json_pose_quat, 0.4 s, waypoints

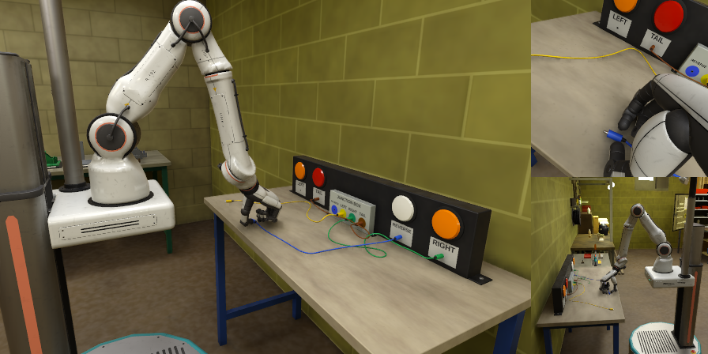R 495 44 -3, -7 28 -96, 98 21 -1, 10, tips 24 45 154, 25 89 156, 9 62 105, -14 57 94, -31 56 85. Base. Camera 23 -972 452, 44 87 -24, 89 -45 1
{"arm": {"position": [0.495, 0.044, -0.003], "rotation": [0.115, -0.623, -0.768, -0.089], "gripper": 0.010, "thumb": [0.024, 0.045, 0.154], "index": [0.025, 0.089, 0.156], "middle": [0.009, 0.062, 0.105], "ring": [-0.014, 0.057, 0.094], "little": [-0.031, 0.056, 0.085]}, "base": [0.000, 0.000, 0.000]}

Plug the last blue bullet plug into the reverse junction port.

{"arm": {"position": [0.495, 0.044, -0.005], "rotation": [0.113, -0.628, -0.764, -0.092], "gripper": 0.004, "thumb": [0.024, 0.049, 0.155], "index": [0.025, 0.085, 0.157], "little": [-0.030, 0.056, 0.083]}}
